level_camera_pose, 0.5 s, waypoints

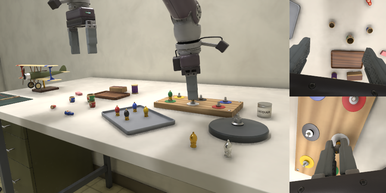R 134 140 643, 11 98 14, -17 16 -97, 13. L -198 -1 739, 0 100 0, -71 0 71, 94. Camera 188, -1 21 98, 100 4 0
R534535411511598514483516403013 L451500435500600500429500571094

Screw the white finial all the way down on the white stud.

R534535411510598515403513482000
